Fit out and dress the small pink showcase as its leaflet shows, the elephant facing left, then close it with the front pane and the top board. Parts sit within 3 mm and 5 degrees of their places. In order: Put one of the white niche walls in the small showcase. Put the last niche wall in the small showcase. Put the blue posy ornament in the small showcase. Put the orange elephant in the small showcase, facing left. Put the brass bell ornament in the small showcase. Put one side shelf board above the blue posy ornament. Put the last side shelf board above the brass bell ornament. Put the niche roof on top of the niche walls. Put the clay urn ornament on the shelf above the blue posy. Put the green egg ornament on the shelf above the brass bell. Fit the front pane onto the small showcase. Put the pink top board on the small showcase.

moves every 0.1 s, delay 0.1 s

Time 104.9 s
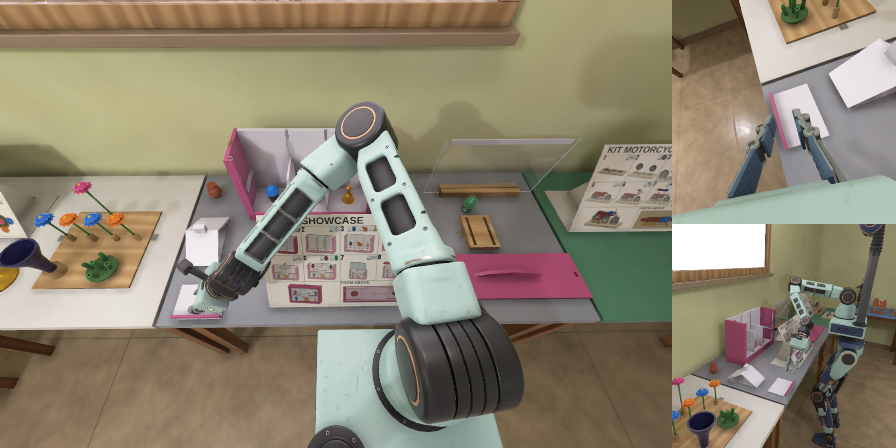C556 R406675306437577504505499600032e512577349

R498507497
R500502499499499500500
hold
hold
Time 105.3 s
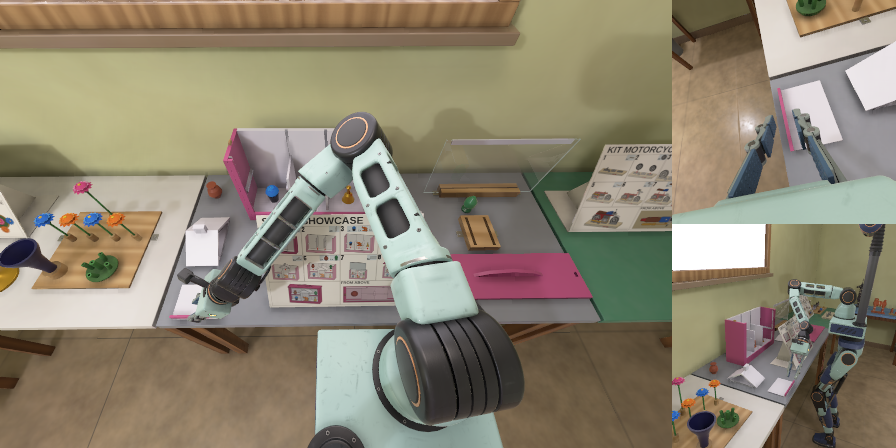C556 R405679303436577499498500600032e511581349

hold
R496509499500500500496
R492517498
R490521497
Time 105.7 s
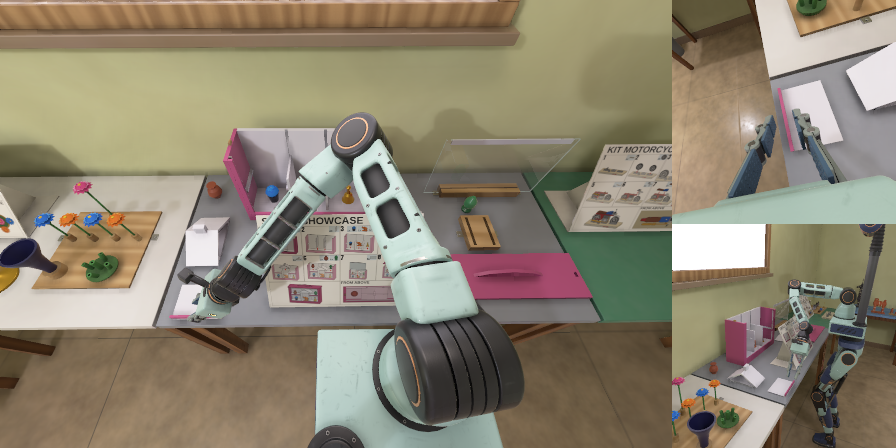C556 R404680303436576499498500600032e510582349

R491520498
R493518499
R495514500
R497508500
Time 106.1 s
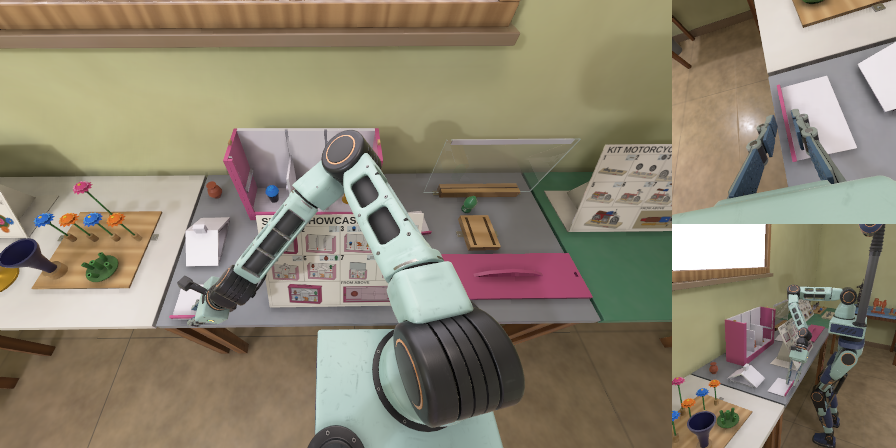C556 R400689302436577498498500600028e506590347

hold
hold
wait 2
R500500500500500500472
hold
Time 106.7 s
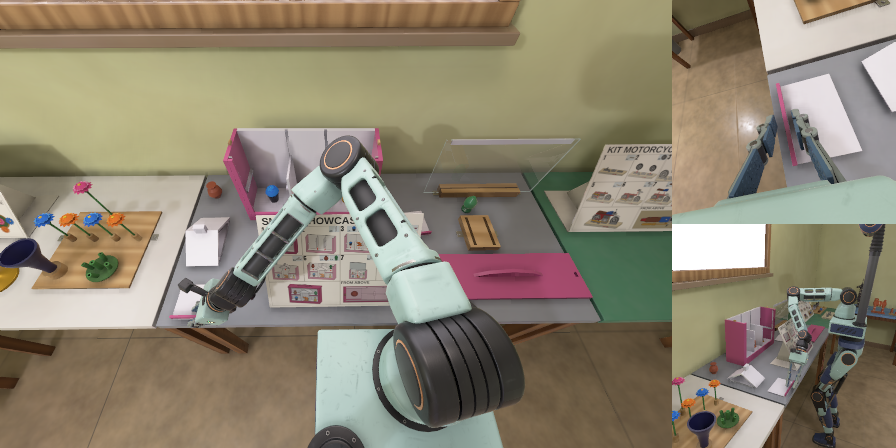C556 R399691302436576499498500600028e505592347

hold
hold
hold
hold
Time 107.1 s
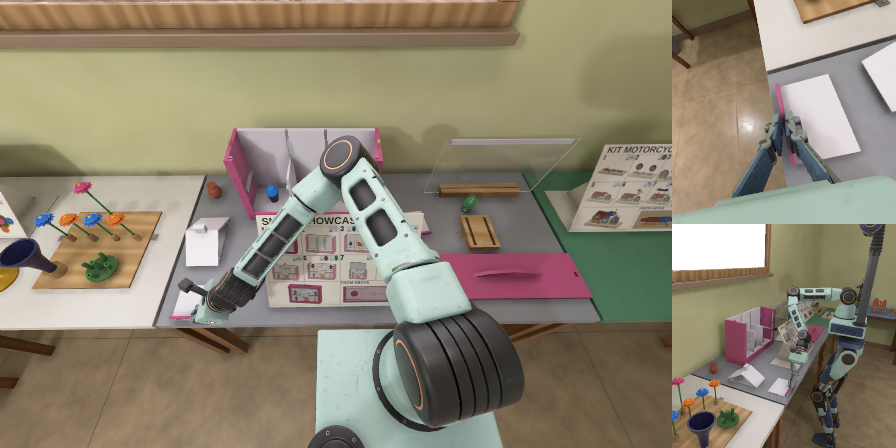C556 R399691302436576499498500600006e505592347

hold
hold
R500496500e504502501
R500490500e503496501
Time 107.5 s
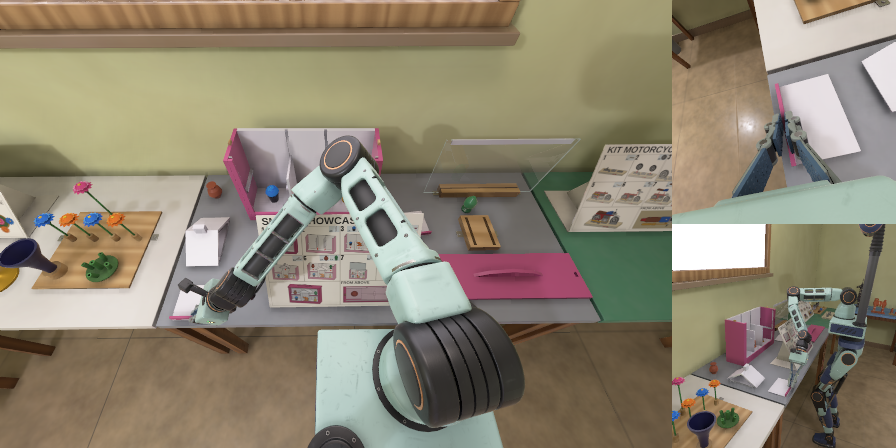C556 R399691302436577499498500600006e505592347

R500484501e501487501
R500480501e501483501
R500480500e501482501
R500483500e501483500
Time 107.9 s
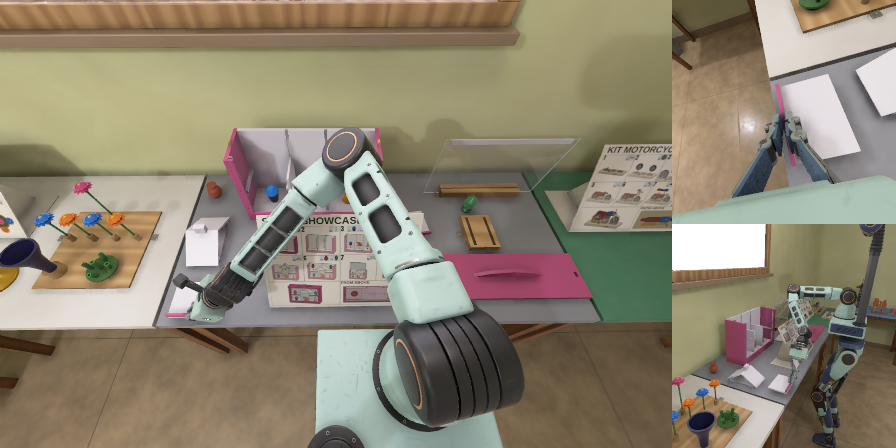C556 R399684302436577499498500600006e506588348

R500488500e501490500
R500495500e500495500
Re500498500
hold
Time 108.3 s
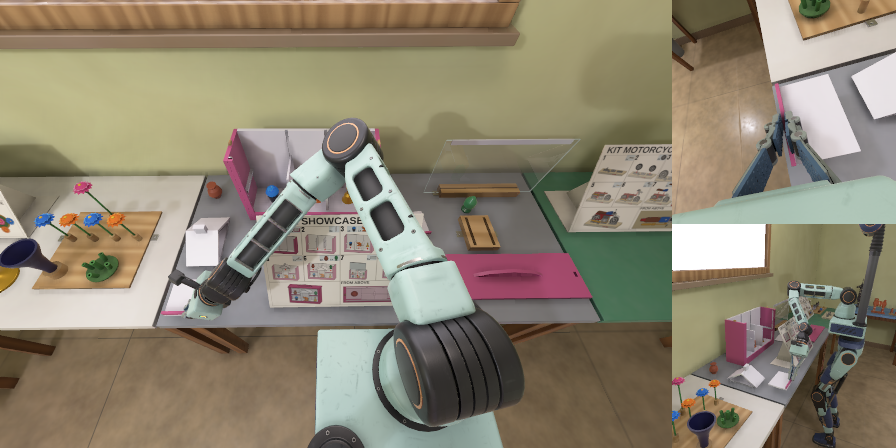C556 R399680302436576498498500600006e507583348

hold
R501490504501501500500
R502479509501503500500
R503468514500503500500
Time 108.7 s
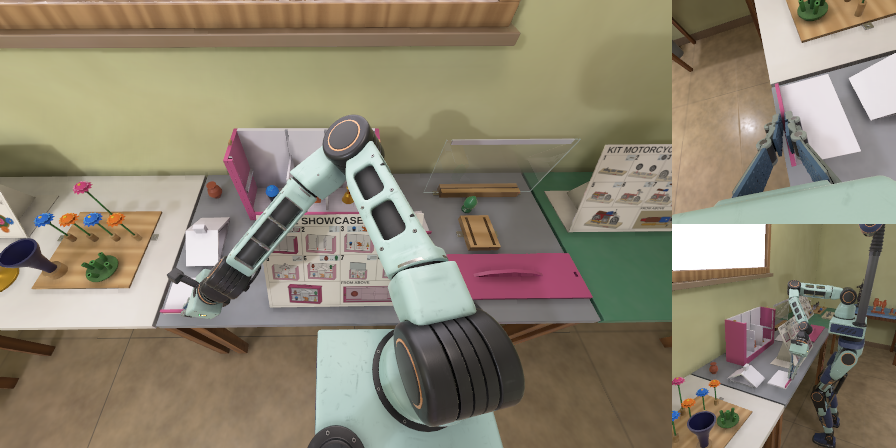C556 R400677303436577500499500600006e507581348

R504461518500504499500
R507456521501504499500
R508454522501504499500
R510454524501504499500
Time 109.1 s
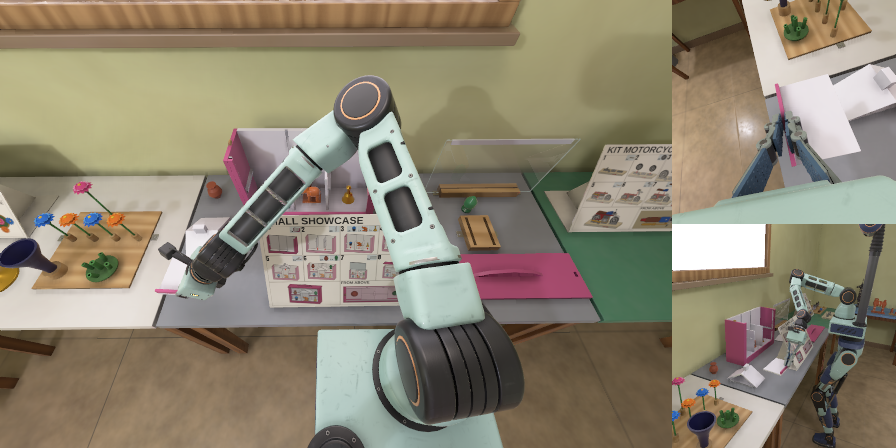C556 R402660311436577504505499600006e512564346

R512455524501504499500
R514456525501504500500e525452481
R518458525501504499500e526454477
R522460526501504499500e527454472
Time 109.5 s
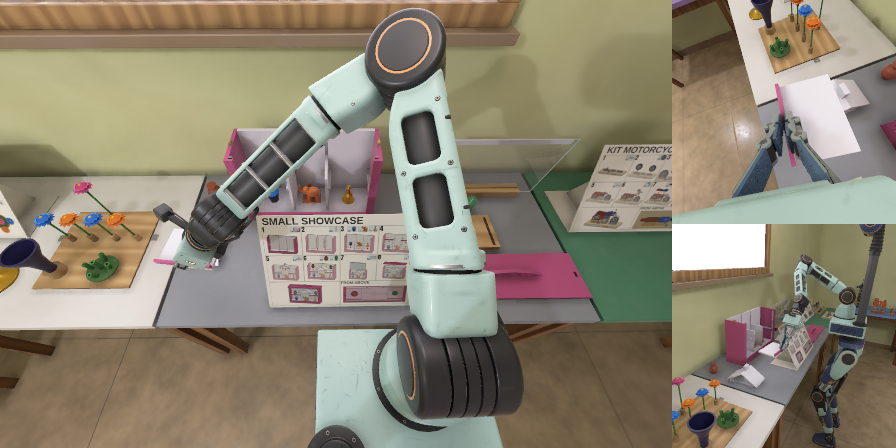C556 R408640322438578509511498599006e521541339

R525463526501503499500e528458470
R528467527501502499500e532468473
R533471529501502499500e538481480
R536475529501502499500e546497490
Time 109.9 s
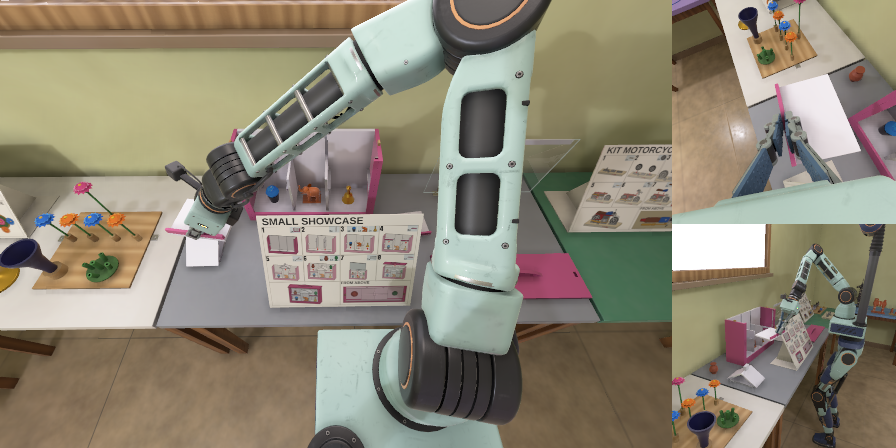C556 R422623335440579513516496599006e539522325

R538480529501501499500e552510499
R540486530501499500500
R541490531501498500500
R540497531500497500500
